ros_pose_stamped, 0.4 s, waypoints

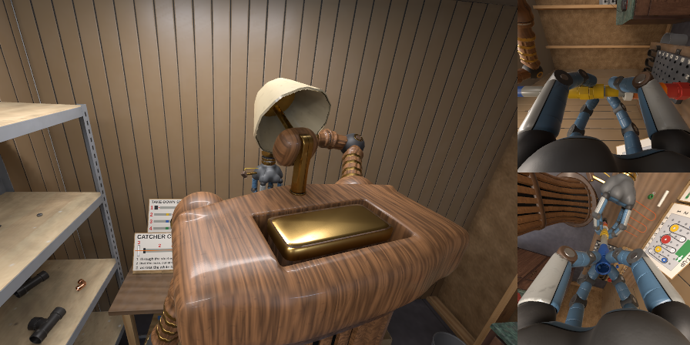R 417 -75 591, -2 0 -100, 78 -63 -2, 21, tips 0 -21 177, 18 0 178, -1 20 177, -20 -1 178. L 417 -72 356, -27 -96 1, -68 18 -71, 35, tips 0 26 178, 31 0 177, -2 -29 178, -23 -1 178. Base. Camera -453 298 1127, 86 -33 -39, -33 -94 5
right_pose: {position: {x: 0.4167, y: -0.0753, z: 0.5909}, orientation: {x: -0.903, y: -0.429, z: 0.009, w: 0.006}}
right_gripper: {position: 0.0211}
right_thumb: {thumb_x: 0.0000, thumb_y: -0.0207, thumb_z: 0.1771}
right_index: {index_x: 0.0181, index_y: -0.0001, index_z: 0.1780}
right_middle: {middle_x: -0.0007, middle_y: 0.0200, middle_z: 0.1775}
right_ring: {ring_x: -0.0200, ring_y: -0.0008, ring_z: 0.1783}
left_pose: {position: {x: 0.4166, y: -0.0722, z: 0.3560}, orientation: {x: 0.174, y: -0.681, z: 0.615, w: 0.358}}
left_gripper: {position: 0.0351}
left_thumb: {thumb_x: 0.0000, thumb_y: 0.0255, thumb_z: 0.1780}
left_index: {index_x: 0.0310, index_y: 0.0002, index_z: 0.1774}
left_middle: {middle_x: -0.0017, middle_y: -0.0292, middle_z: 0.1780}
left_ring: {ring_x: -0.0235, ring_y: -0.0005, ring_z: 0.1779}
base: {forward: 0.0000, left: 0.0000, turn_left: 0.000}

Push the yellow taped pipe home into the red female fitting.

right_pose: {position: {x: 0.4147, y: -0.0755, z: 0.5913}, orientation: {x: -0.903, y: -0.429, z: 0.006, w: 0.007}}
right_gripper: {position: 0.0058}
right_thumb: {thumb_x: 0.0000, thumb_y: 0.0001, thumb_z: 0.1642}
right_index: {index_x: -0.0142, index_y: 0.0003, index_z: 0.1554}
right_middle: {middle_x: -0.0001, middle_y: -0.0111, middle_z: 0.1567}
right_ring: {ring_x: 0.0133, ring_y: 0.0004, ring_z: 0.1554}
left_pose: {position: {x: 0.4159, y: -0.0722, z: 0.3561}, orientation: {x: 0.175, y: -0.682, z: 0.614, w: 0.358}}
left_gripper: {position: 0.0198}
left_thumb: {thumb_x: -0.0010, thumb_y: 0.0157, thumb_z: 0.1732}
left_index: {index_x: 0.0237, index_y: -0.0061, index_z: 0.1744}
left_middle: {middle_x: 0.0010, middle_y: -0.0186, middle_z: 0.1729}
left_ring: {ring_x: -0.0095, ring_y: 0.0075, ring_z: 0.1699}
base: {forward: 0.0001, left: 0.0002, turn_left: 0.000}
